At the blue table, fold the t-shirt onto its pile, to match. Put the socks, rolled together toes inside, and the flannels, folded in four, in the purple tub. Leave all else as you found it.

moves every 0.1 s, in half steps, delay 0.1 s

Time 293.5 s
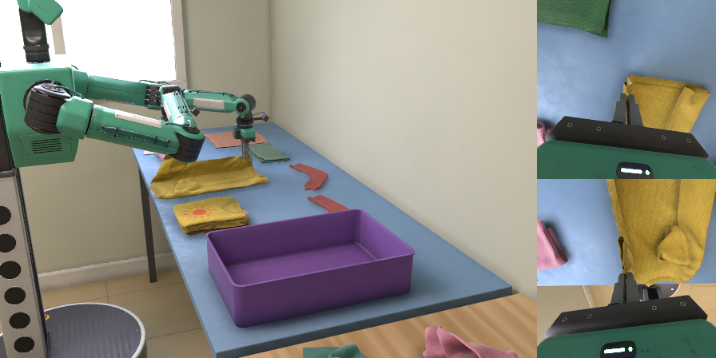C520 R407656755493599512542514410003e434621661 L474672783497600508536509407004e386612803

R510498465509484504500 L504498482503500503500
R511502464511484505500 L504500482506500501500
R511506462511486507500e508510440 L505500481506500501500
R511510462510486509500 L505502481506500501500
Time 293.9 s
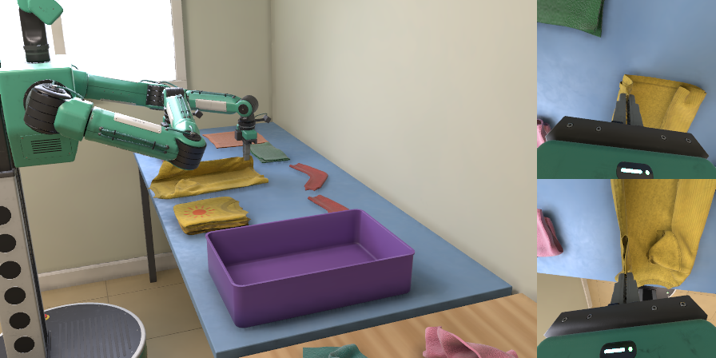C520 R410656748488598518552521417003e436623649 L475672780495599511536512408004e388611799

R513516462510486509500 L505504481506500501500
R513520462512486509500 L504506482505500503500
R511520462512486509500 L504506482505500503500
R510520465512486509500 L504506484506500501500
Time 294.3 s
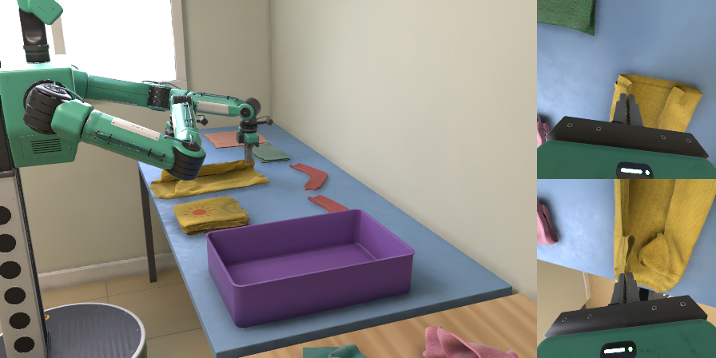C520 R413660739479595524558532425003e435628635 L477674776493599515536517408004e391611793

R509520469510486509500 L501506486506500501500
R507524471510488509500 L501508488506500501500
R507524473508490508500 L500508490
R508524475509490506500 L502508490504500501500
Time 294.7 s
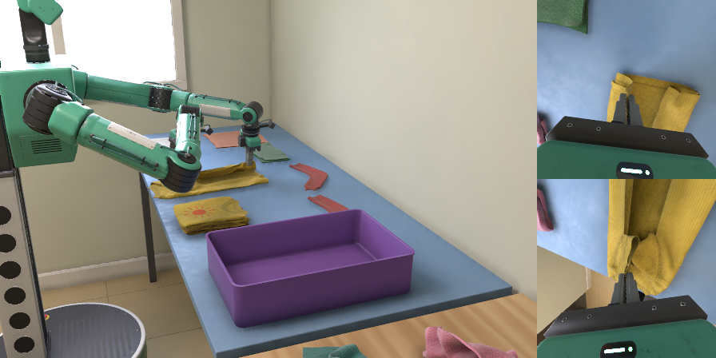C520 R415665733470591529562542434003e433632625 L478676773492598520536521409004e393612789

R507526479509490506500 L501510494504500501500
R507526479509490506500 L500510492504500501500
R505526481507492506500 L499508494
R504524482507492506500 L499508496502500500500
